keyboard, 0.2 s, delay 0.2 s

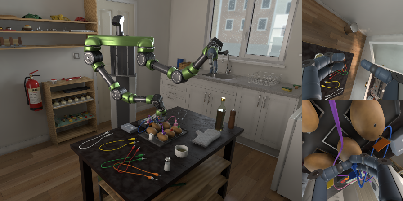R 68 716 1536, -26 93 27, -96 -23 -13, 0, tips 0 -9 128, 12 2 127, -12 12 131. L 341 195 1104, -12 78 -62, -44 -60 -67, 34, tips 0 26 129, 12 -25 130, -12 -25 130. Base. Camera 1549, 1 32 95, 100 -2 0

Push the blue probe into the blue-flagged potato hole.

R> thumb 0 -7 6 index 0 5 4 middle 0 4 4 L> x1
